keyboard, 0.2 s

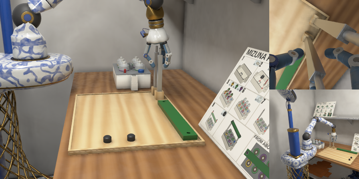R 106 230 1186, 13 99 11, 98 -15 13, 44, tips 0 -30 147, 26 15 147, -26 15 147. Base. Camera 394, 0 28 96, 100 0 0

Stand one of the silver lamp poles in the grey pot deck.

> x10 thumb 0 5 0 index -4 -3 0 middle 6 -3 0
